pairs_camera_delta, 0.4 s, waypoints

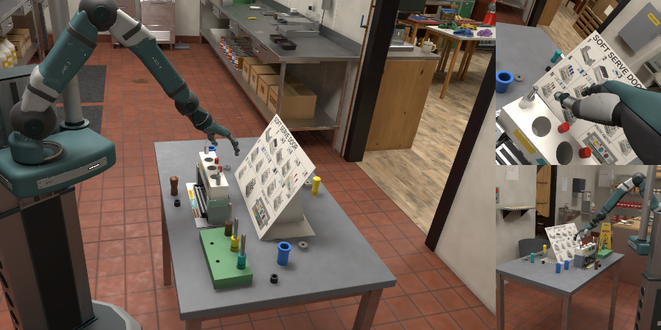R -105 -40 1451, -6 87 49, 91 -16 39, 43, tips 66 60 108, 24 120 116, 4 115 127. Base. Camera 1714, 7 -87 -49

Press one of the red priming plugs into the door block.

position x=+0 y=+0 z=+0 rotation rx=-0.1 ry=+0.1 rz=+0.0 grip=-17 thumb thumb_x=-7 thumb_y=+41 thumb_z=-31 index index_x=+0 index_y=+15 index_z=-10 middle middle_x=+1 middle_y=+31 middle_z=-18 | base forward=+0 left=+0 turn_left=+0.0
